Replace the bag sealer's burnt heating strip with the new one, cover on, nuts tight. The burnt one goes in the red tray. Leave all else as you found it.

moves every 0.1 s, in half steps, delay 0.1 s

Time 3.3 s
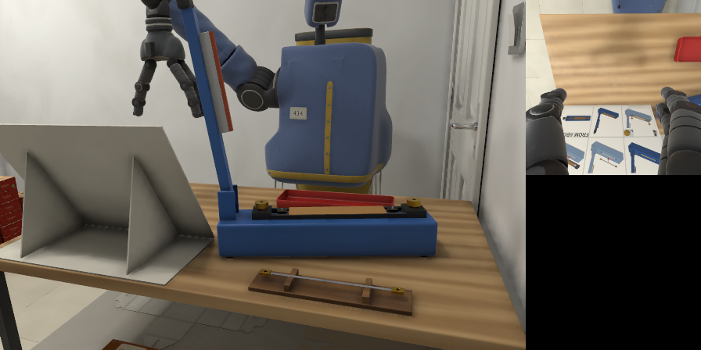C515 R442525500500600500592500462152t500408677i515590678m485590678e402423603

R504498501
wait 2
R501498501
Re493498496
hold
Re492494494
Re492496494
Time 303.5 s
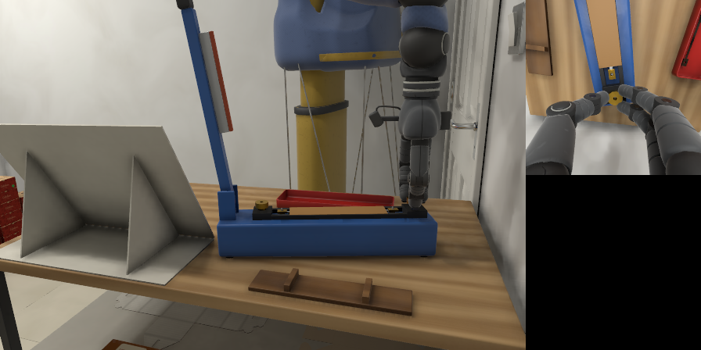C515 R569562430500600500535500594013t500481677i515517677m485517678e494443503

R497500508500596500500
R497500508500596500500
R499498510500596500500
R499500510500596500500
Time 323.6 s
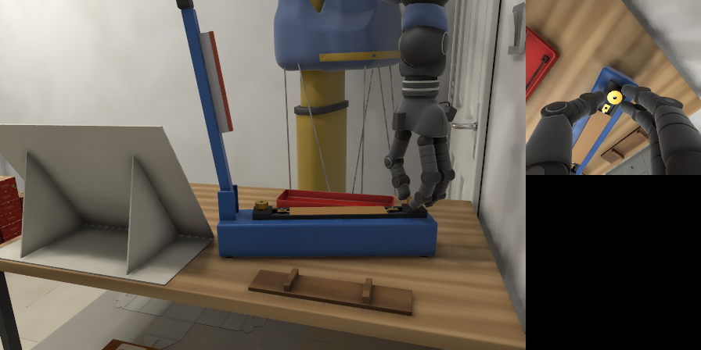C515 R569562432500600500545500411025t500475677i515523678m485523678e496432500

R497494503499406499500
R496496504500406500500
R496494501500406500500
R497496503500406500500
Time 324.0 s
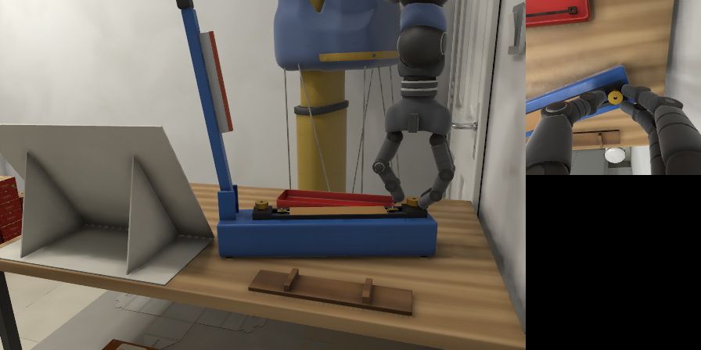C515 R568562431500600500593500462025t500475677i515523678m485523678e496429500

R499494501500406500500
R499496501500406500500
R497496503500406500500
R499496504500406500500
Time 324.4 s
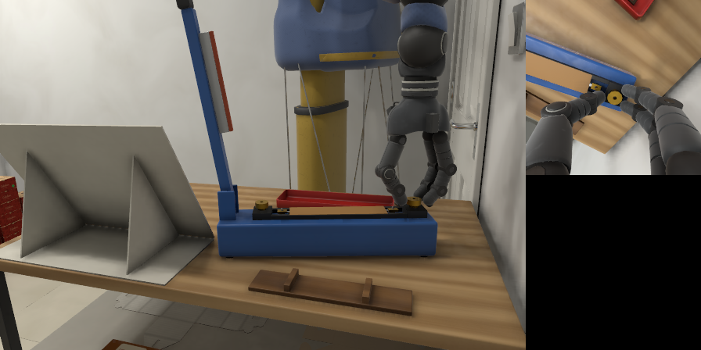C515 R568562431500600500595500532025t500475677i515523678m485523678e497430500

R500494503500406500500
R500494503500406500500
R500496503499406499500
R501496501499406499500
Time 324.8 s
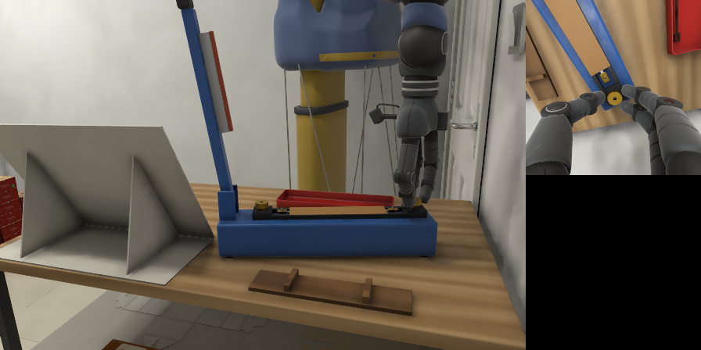C515 R568562431500600501550499586025t500475677i515523678m485523678e497431500

R500496503499406501500
R500496506499406501500
R501496504500406500500
R501494504500406500500
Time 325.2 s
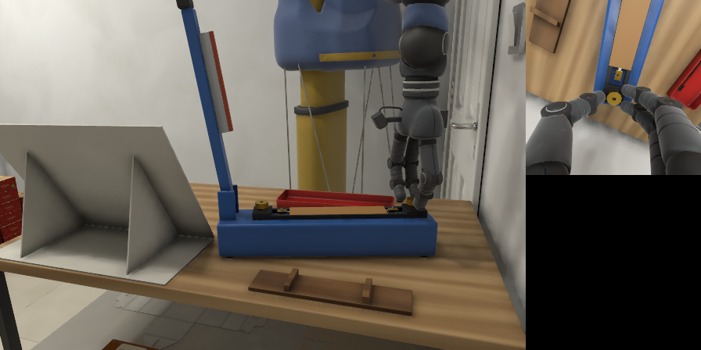C515 R569562431500600500481500598025t500475677i515523678m485523678e497431500

R500496506500406500500
R500496506500406500500
R501496504500408500500
R500496506500406500500
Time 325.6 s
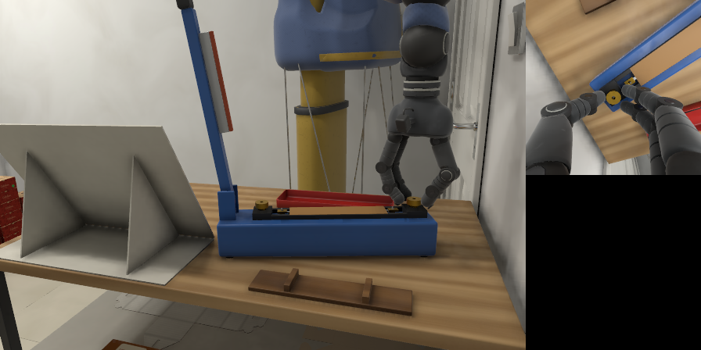C515 R569562431500600500421500562025t500475677i515523678m485523678e497431500

R499496504500406500500t500501500i500498500m500499500
R499496504500410500500t500505500i500494500m500495500
R499496504500418500500
R499494504499438499500t500505500i500494500m500495500
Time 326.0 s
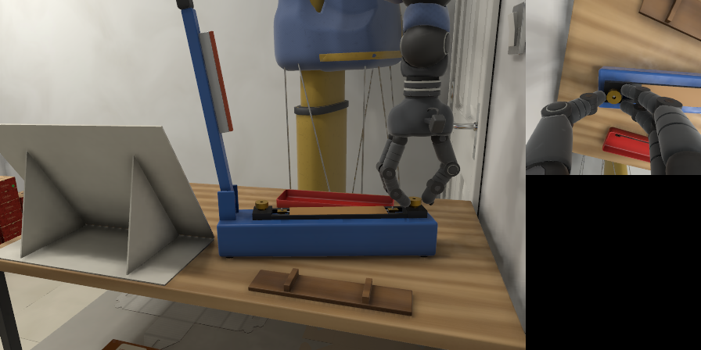C515 R569562431500600500400500497023t500476677i515521678m485522678e497431500

R499494504500464500500t500499500i500498500m500495500
R497496506500488500500t500499500i500499499m500495500
R499496504500506500500t500502499i500497499m500499500
R500496503500532500500t500508498i500493498m500496498
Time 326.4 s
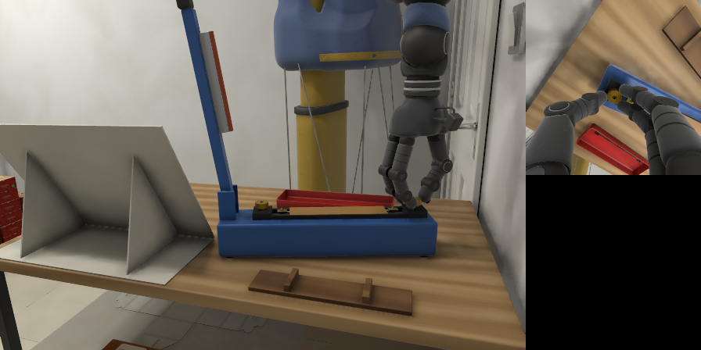C515 R569562432500600500406500466018t500477677i515519679m485517679e497430500

R500496503500562500500t500513496i500490497m500494497
R499496501499580499500t500511496m500493497
R499496501499590499500t500512495i500490496m500493497
R497496500500594500500t500513495i500489496m500492497
